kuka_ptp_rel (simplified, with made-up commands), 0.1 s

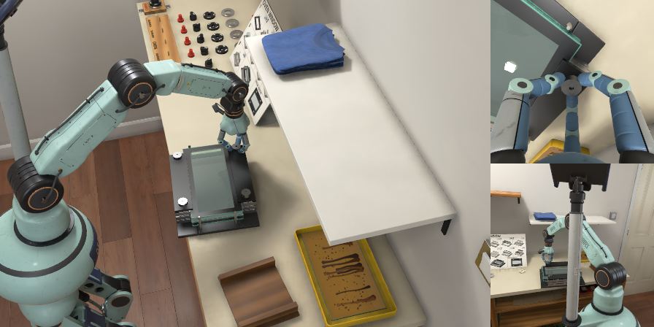R joints -20 45 73 -3 55 20, 566 210 93, 0 0 -100, 100 2 0, 22, tips 0 -20 146, 15 9 146, -17 9 146. Torso joints 284. Base. Camera 318 -1151 1491, 14 67 -73, 97 -23 -3

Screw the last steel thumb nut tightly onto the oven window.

PTP_REL {A1 -0.01, A2 0.10, A3 -0.24, A4 -0.10, A5 0.30, A6 11.88}
GRIP(6.7)
